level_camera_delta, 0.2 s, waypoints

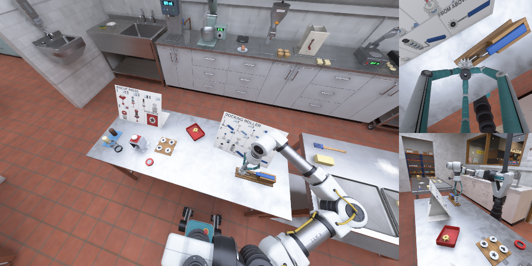R 287 828 288, 0 100 0, 12 0 -99, 25, tips 0 -19 199, 16 10 199, -17 10 200. Camera 952, 0 83 55, 100 1 0

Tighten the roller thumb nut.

R499500500500570500485t500507498i490496497m509492496
